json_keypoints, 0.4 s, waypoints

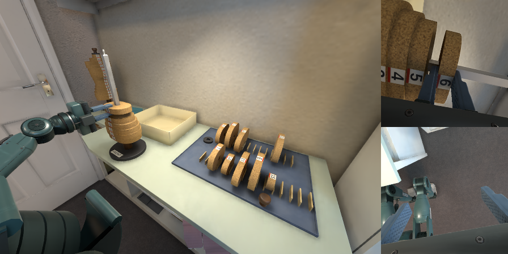R 300 -358 222, 0 0 -100, 0 -100 0, 110. L 357 614 223, 100 1 0, 0 1 100, 21. Base. Head 34 28. Camera 105 51 424, 73 50 -47, 56 -83 0
{"right": {"points": [300.5, -358.1, 341.7, 300.5, -293.2, 221.7, 300.4, -423.2, 221.8]}, "left": {"points": [237.0, 613.4, 223.2, 357.1, 614.4, 243.2, 356.9, 614.1, 202.2]}, "base": [0.0, 0.0, 0.000], "head": [0.596, 0.490]}

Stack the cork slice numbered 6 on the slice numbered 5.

{"right": {"points": [300.5, -358.1, 341.7, 300.5, -293.3, 221.6, 300.4, -423.3, 221.8]}, "left": {"points": [237.1, 613.5, 222.7, 357.0, 614.3, 251.1, 357.2, 614.2, 195.1]}, "head": [0.599, 0.490]}
